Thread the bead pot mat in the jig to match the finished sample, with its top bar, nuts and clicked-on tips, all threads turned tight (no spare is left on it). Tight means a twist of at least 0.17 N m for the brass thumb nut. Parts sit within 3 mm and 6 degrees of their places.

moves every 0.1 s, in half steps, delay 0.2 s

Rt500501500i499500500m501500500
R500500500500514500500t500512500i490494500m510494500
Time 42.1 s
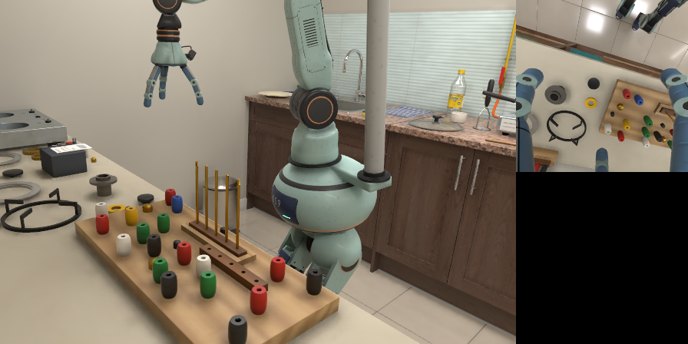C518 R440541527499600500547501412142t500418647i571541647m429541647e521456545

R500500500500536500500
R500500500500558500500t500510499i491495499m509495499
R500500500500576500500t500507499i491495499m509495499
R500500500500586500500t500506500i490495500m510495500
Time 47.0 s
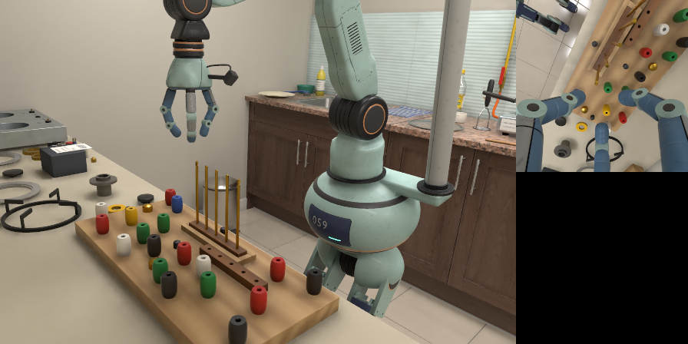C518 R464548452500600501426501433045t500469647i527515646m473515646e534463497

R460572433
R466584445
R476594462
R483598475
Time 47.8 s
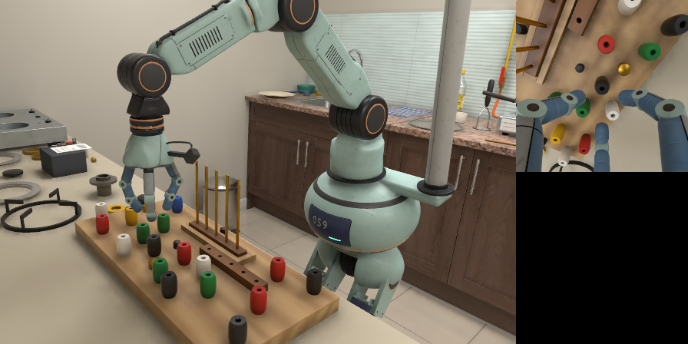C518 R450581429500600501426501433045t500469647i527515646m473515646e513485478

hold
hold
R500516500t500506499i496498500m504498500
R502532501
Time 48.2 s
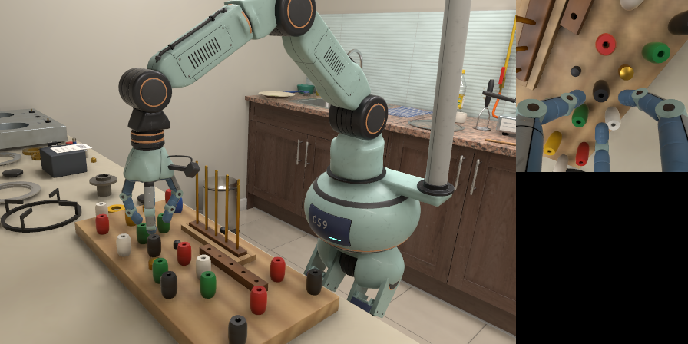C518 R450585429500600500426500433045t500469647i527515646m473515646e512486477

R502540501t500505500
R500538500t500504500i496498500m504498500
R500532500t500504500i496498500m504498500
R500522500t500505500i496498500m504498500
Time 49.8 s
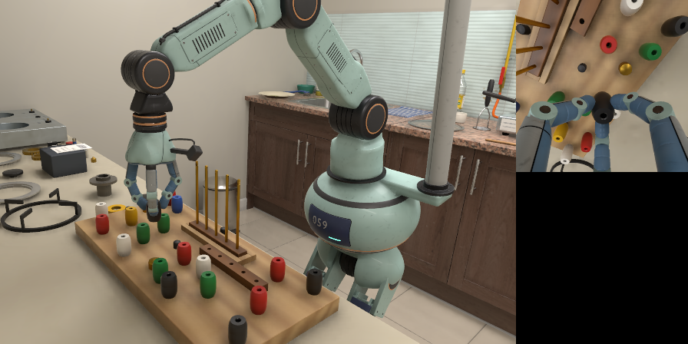C518 R451575431499600500426499433022t500482646i517510646m483510645e514483479

R542434564
R542438564
R544436565
R541444563
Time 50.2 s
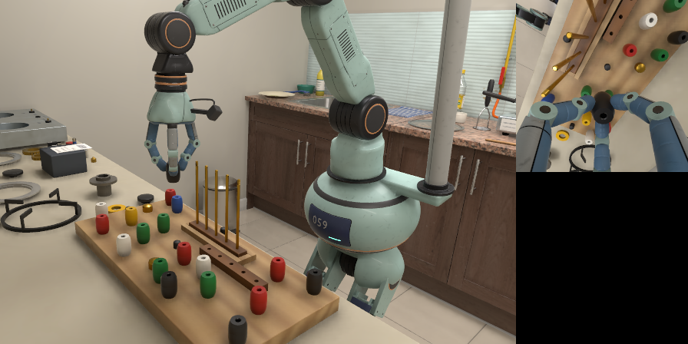C518 R460560443499600500426499433022t500482646i517510646m483510645e525470489

R531474545
R519502529
R507512510
hold
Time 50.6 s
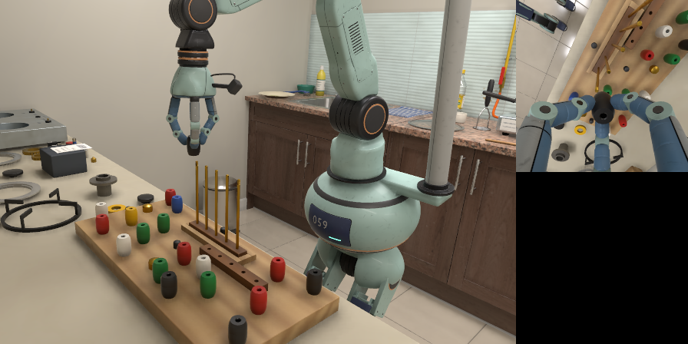C518 R467551455499600500426499433022t500482646i517510646m483510645e536462499

R500500500501500498500
hold
hold
R500508503497500500500
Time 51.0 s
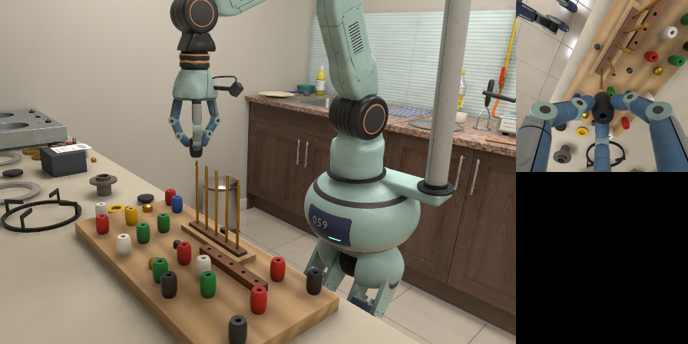C518 R468552456500600500426500433022t500482646i517510646m483510645e537461500

R501512506493500502500
R502510504
R500508503
R498512499
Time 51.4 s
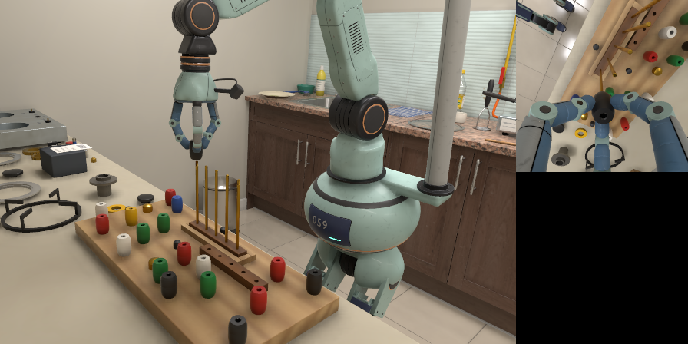C518 R468554457499600497426498433022t500482646i517510646m483510645e537461500

R500524500
R502550501
R500572500
R500588500
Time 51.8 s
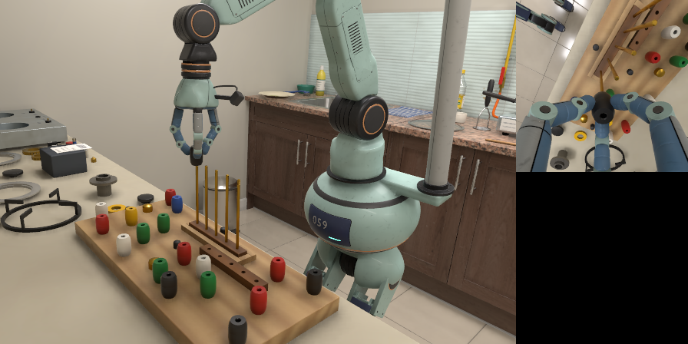C518 R468558457499600497426498433022t500482646i517510646m483510645e536461500

R500594500i487493493m512496495
R502580501
R502560501
R500532500
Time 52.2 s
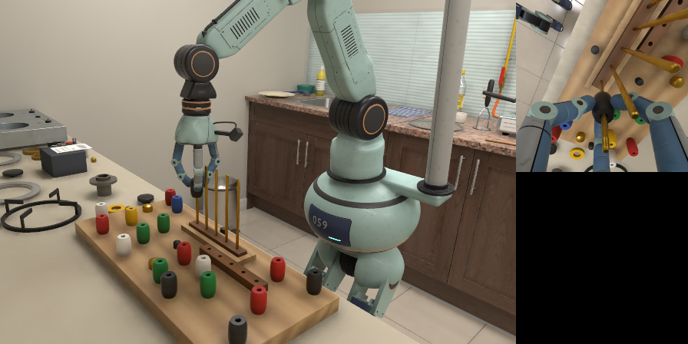C518 R468578457500600498426498433021t500482645i517510646m484509645e530465496

R500510500
hold
hold
R500496500t500507497i490494495m509497496
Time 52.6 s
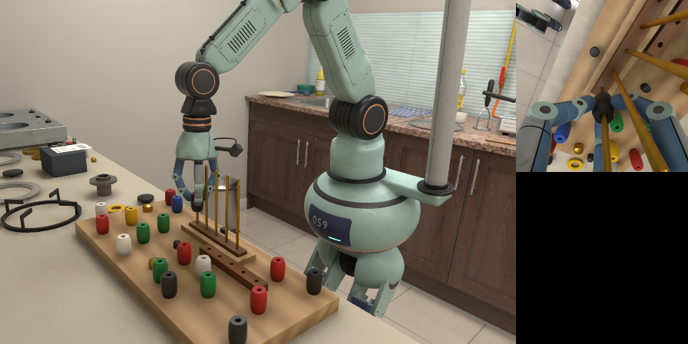C518 R468584457499600497426498433022t500482645i518510646m484509645e526468494

R500490500t500502499i496498499m503499499
R500466500t500499500i501501500m499500500
R498440499t500497500i502502500m497501500
R499420492t500495500i504502500m496502500
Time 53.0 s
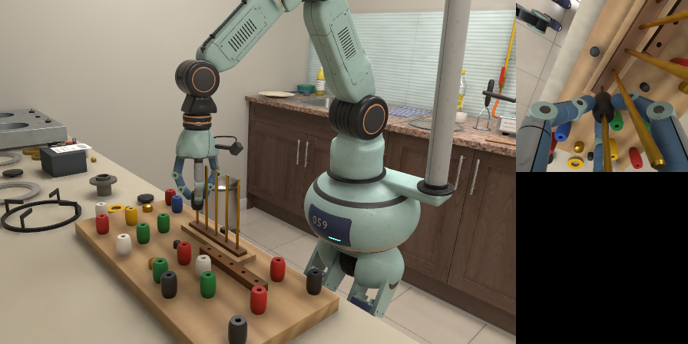C518 R468582457499600497426498433023t500482646i518510646m483509646e527467494

R497412480t500491500i506504500m493505500
R497418460t500493501i504502501m495504501
R497432440501502498500t500495501
R495460419i501500500
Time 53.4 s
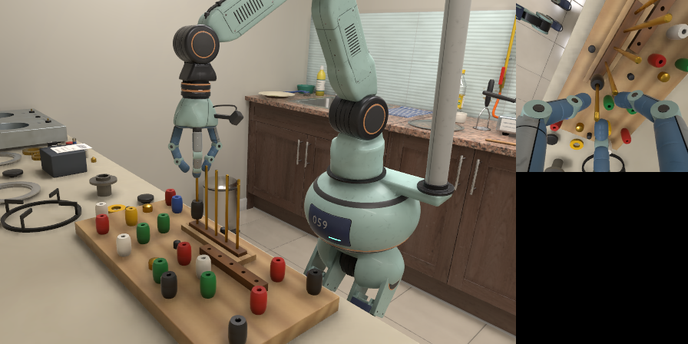C518 R468564454499600497426497433036t500475646i523514646m478512646e533464497

R495492409501500498500
R493522408504500498500
R493548418
R496572438
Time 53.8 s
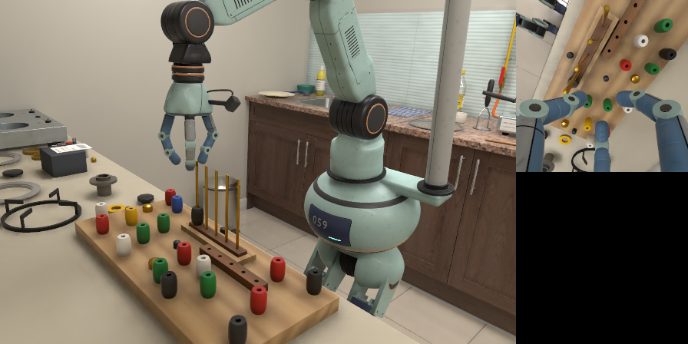C518 R467557436500600499426499433040t500472647i524514646m476514647e531466491

R499584457
R499590474m499500500
R501592486
R500578493
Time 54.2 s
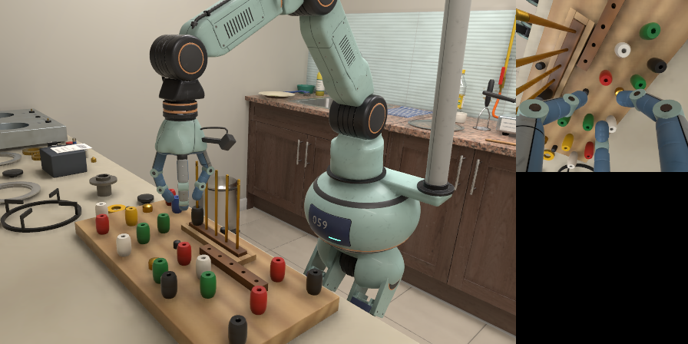C518 R466573424500600500425500433040t500472647i525514646m476514647e524476480

R500556500
R500530503
hold
hold
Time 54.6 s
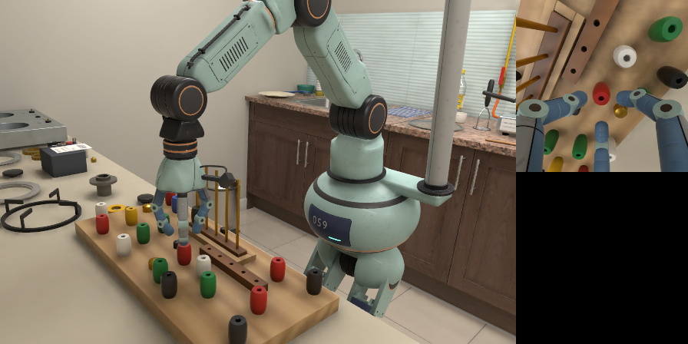C518 R466589422500600500426500433041t500472647i525514646m475514647e519482475

hold
hold
R501520498t500505500i496498500m505498500
R502536497502500501500
R501536498t500505500i496498500
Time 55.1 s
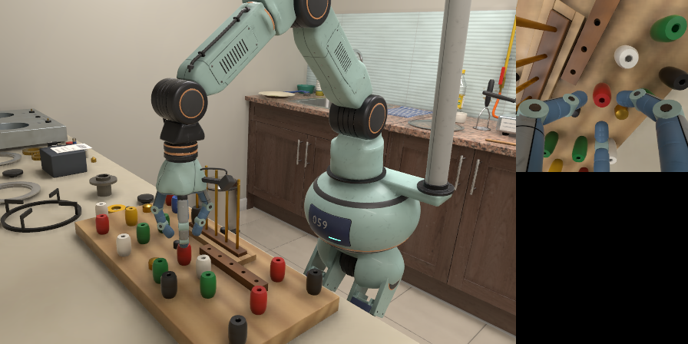C518 R466589422500600499426500433040t500472647i525514646m475514647e519482475

R500522500t500505500i496498500m504497500
R499512502t500505500i496498500m504497500
R500506500t500505500i496498500m504497500
Rt500505500i496498500m505497500
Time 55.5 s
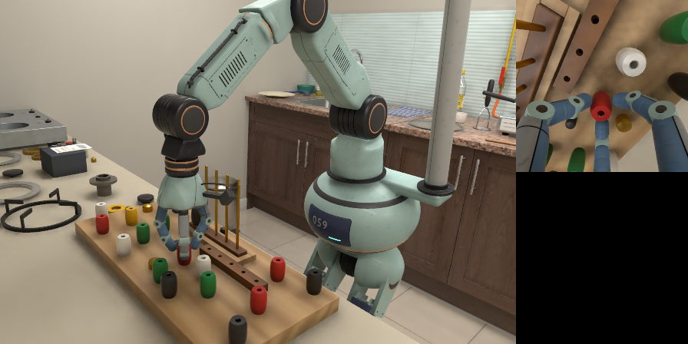C518 R466596422500600500426500433028t500479647i520511646m481511647e517485473

R500498500t500502499i498499499m503498499
R500484500t500506497i493496496m509495495
R500466500t500510495i488493493m514492492
R500438500t500511495i487492493m514492492
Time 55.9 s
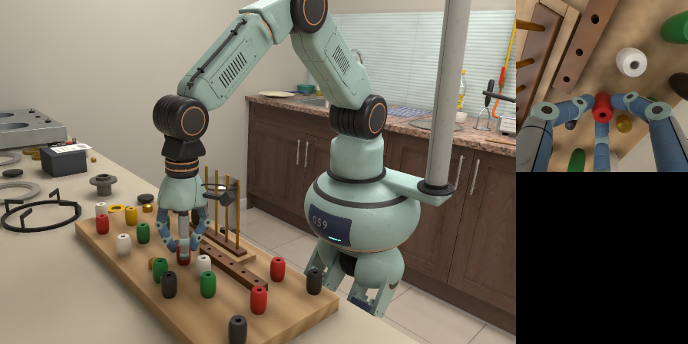C518 R466596422500600500426500433024t500481647i518510647m482510648e517485473

R499416502i487493494
R503408510
R508412523i487494494
R512418541
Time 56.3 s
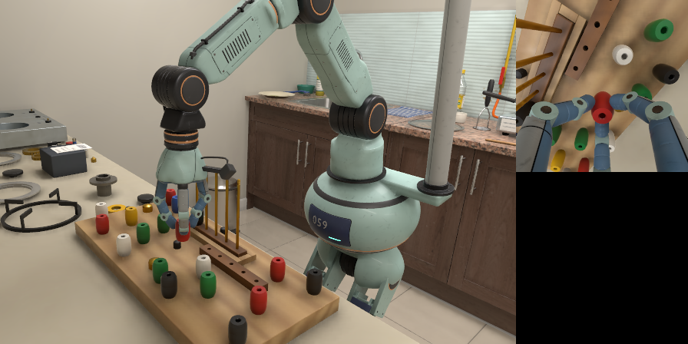C518 R466581422499600500426499433022t500482646i517509646m483510646e521480476

R517428557
R518432566
R519434569
R520434567501498498500
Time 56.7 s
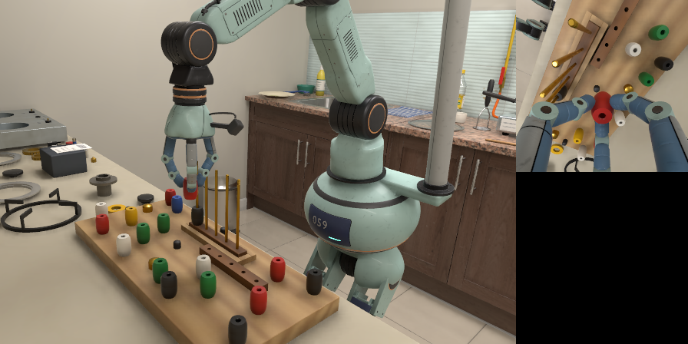C518 R469564433499600500425499433022t500482646i517509646m483510646e528470485

R518444563
R513472547
R509504529
R502512511
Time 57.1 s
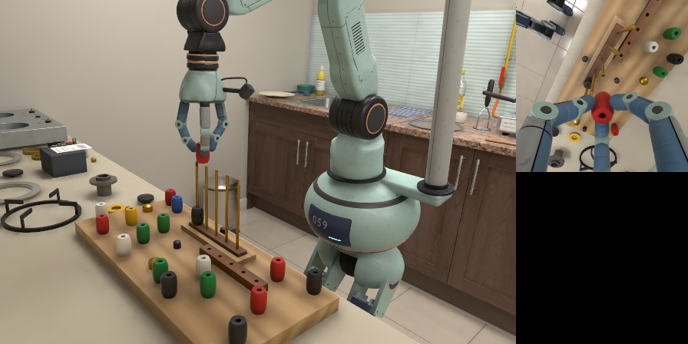C518 R473551447499600499426499433022t500482646i517509646m483510646e537462497

hold
hold
hold
R500508500503500500500
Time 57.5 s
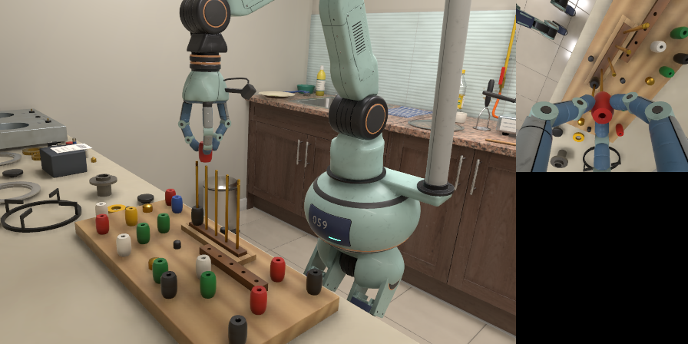C518 R474552449500600500426500433022t500482646i517509646m483510646e539461498

R500514500506500499500
R501520498
R501526498
R502548501i487495494m513491493
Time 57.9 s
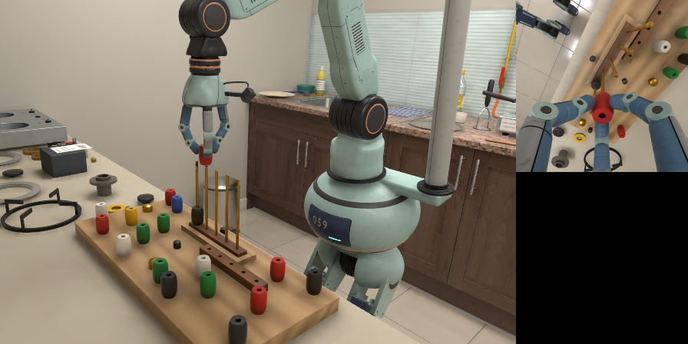C518 R474554449500600503426502433022t500482646i517509646m483510646e538462498

R502574501
R500592500
R500594500
R502582501
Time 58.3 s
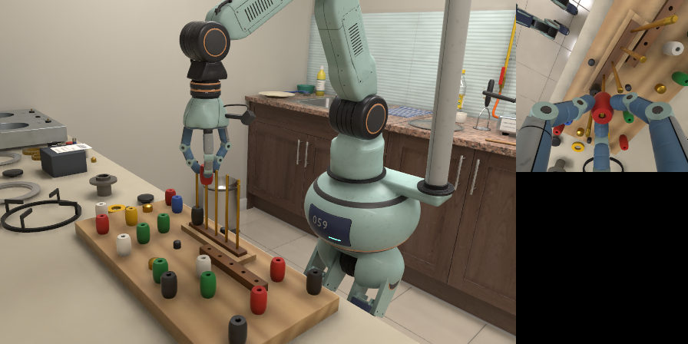C518 R474567449500600503426502433022t500482646i517510646m483509646e535463495

R502560501
R502532501
hold
R500500500
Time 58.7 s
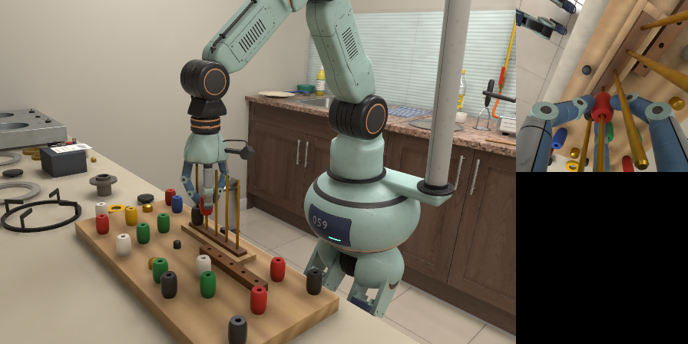C518 R474583449501600503426502433022t500482646i516510646m483509646e528468490

hold
Rt500508496i491496496m511494495
R498496499t500503499i497498499m504498499
R498488499t500499500i501501500m499500500
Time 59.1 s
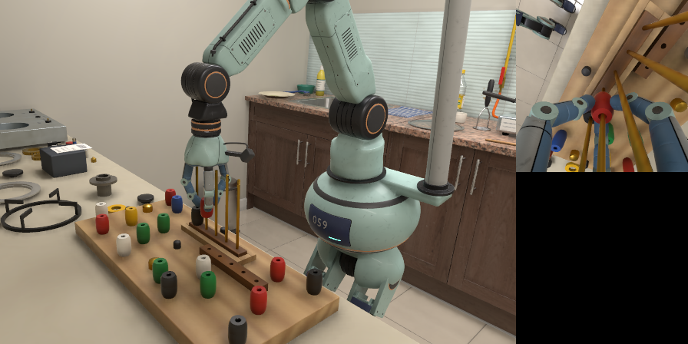C518 R474584449500600503426502433022t500482646i516510646m483509646e528468490

R500464500t500497500i503502500m497501500
R500436500t500495500i504502500m496502500
R500414500t500490500i508504500m493504499
R497404500t500492500i505503500m495504499
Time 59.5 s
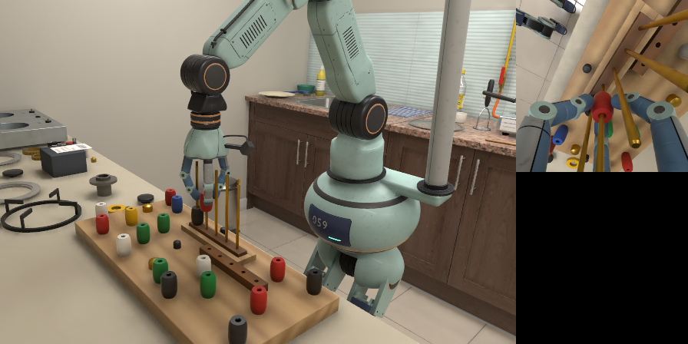C518 R474578449500600502426502433027t500480646i519511646m480510647e530467491

R490398497t500496500m497503500
R475412494
R447468488
R423526483498500499500i501500501
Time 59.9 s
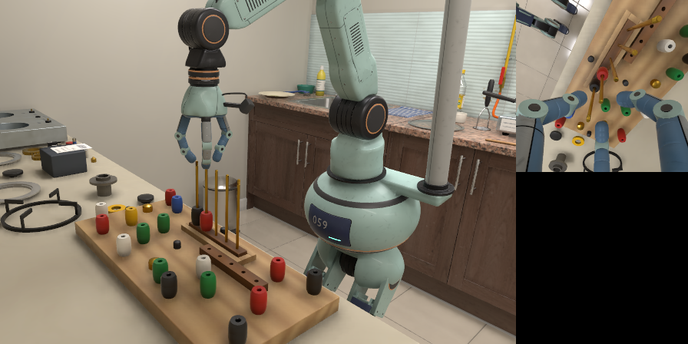C518 R473557449500600502426501433041t500471647i524514646m475514646e536463496

R413556480
R414564481497500500500
R419568482
R422572485498500503500
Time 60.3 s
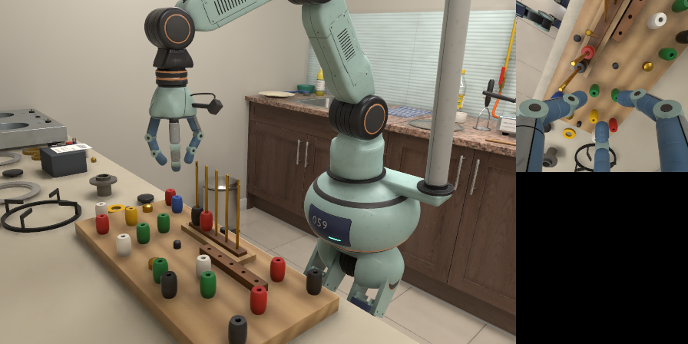C518 R457561445501600502426502433041t500472647i525515647m475515647e526469491

R441582489
R463594493
R482586497
R496566499
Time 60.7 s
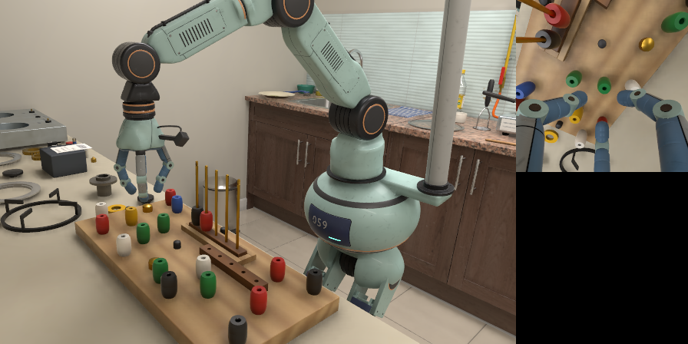C518 R442577442501600501426501433041t500472647i525514647m475515647e511482485

R500536500
hold
hold
hold
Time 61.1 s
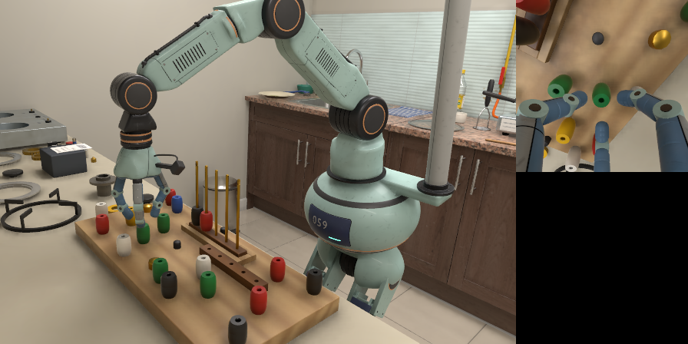C518 R441589442500600500426500433041t500472647i525514647m475515647e507488482

R500520500t500505500i495497500m505497500
R502536501
R500536500t500505500i495497500m505497500
R500524500t500505500i495497500m505497500
R500512500t500505500i495497500m505497500
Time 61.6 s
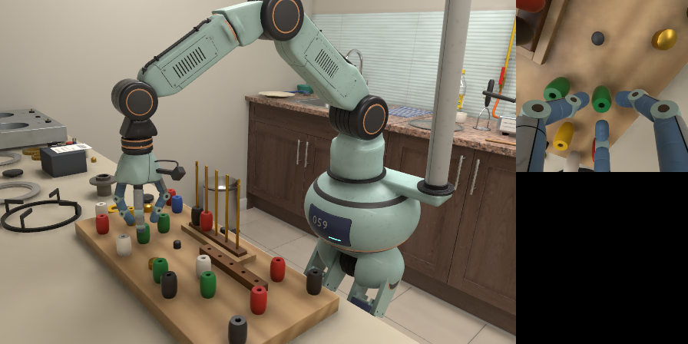C518 R441593442500600500426500433034t500475647i522513647m478513647e506489481

R502504501t500505500i495497500m505497500
Rt500501500i499499500m502498500
R500498500t500504498i494496497m506497497
R498480499t500508496i488493494m511494494
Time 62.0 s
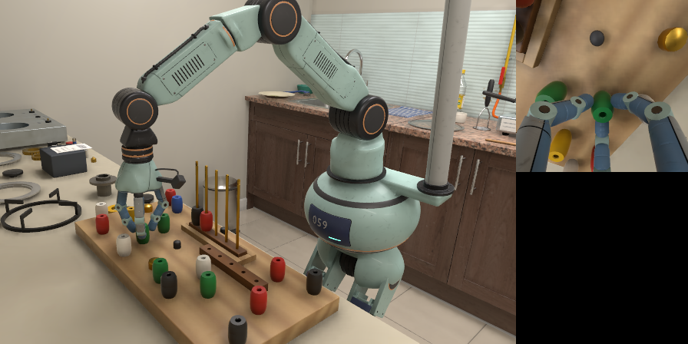C518 R441596442500600500426500433024t500480647i518510648m482510647e505491481

R500458500t500511495i484491492m515492492
R502428501i485492492m514493493
R506408499m513493493
R523404499
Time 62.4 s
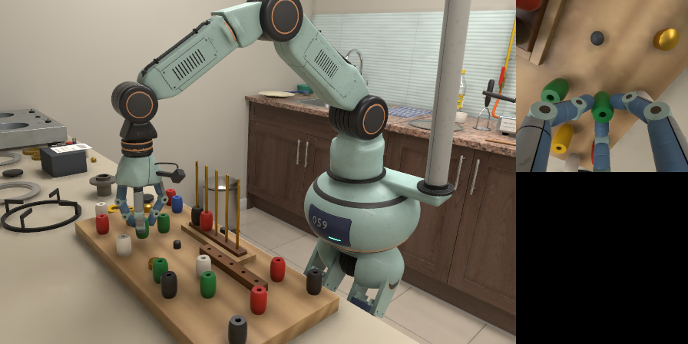C518 R441592442500600500426500433022t500481646i517509647m484509646e506489482

R546410499
R567422500
R582432501
R586440501
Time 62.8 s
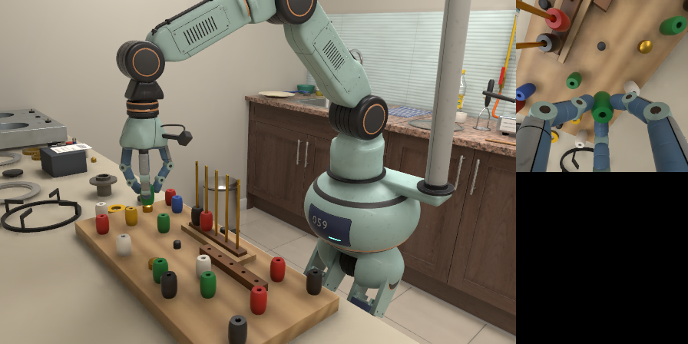C518 R446572442499600500426500433022t500481646i517509647m484509646e515479486

R589442501
R589442501
R587446500
R567474500
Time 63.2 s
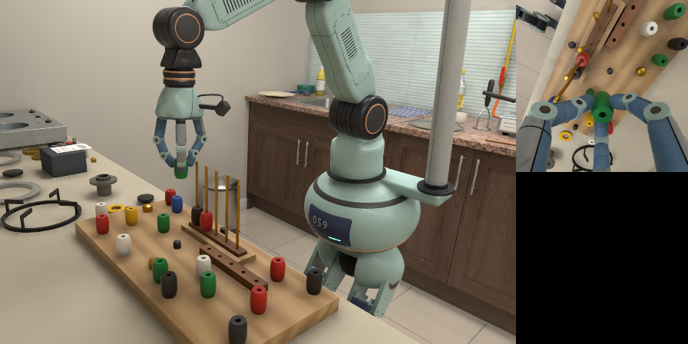C518 R465558442499600500426499433022t500481646i517509647m484509646e530467492

R540504500
R516512499m514495493
hold
hold
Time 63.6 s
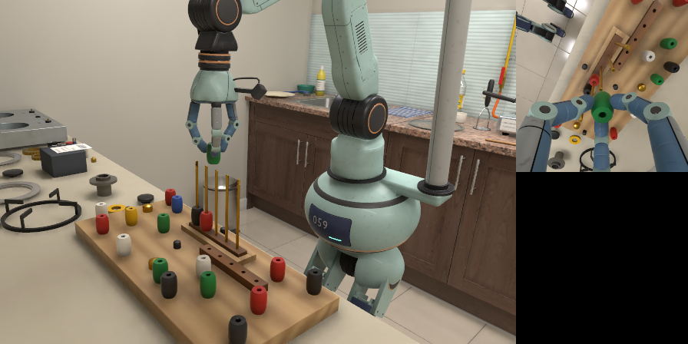C518 R479552443499600500426499433022t500481646i517509647m484509646e540461497

hold
R502506501498500496500
R502514501
R500520503
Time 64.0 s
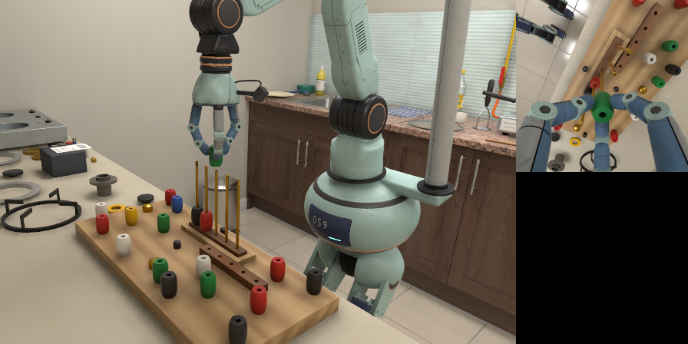C518 R480552443500600500426500433022t500481646i517509647m484509646e540461497

R500526500498500499500
R500548500
R500574500
R500590500
